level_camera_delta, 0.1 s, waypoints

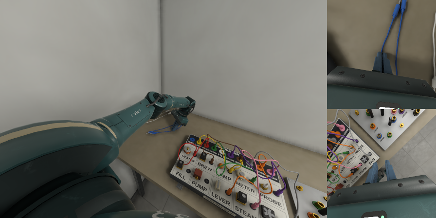R 381 353 9, 23 97 12, 44 1 -90, 22. L 68 525 530, -40 90 -14, -33 0 95, 2. Base. Head 40 34. Camera 540, 0 56 83, 100 0 0

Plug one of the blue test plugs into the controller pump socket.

R501500501 L499500500500501500498 E499500
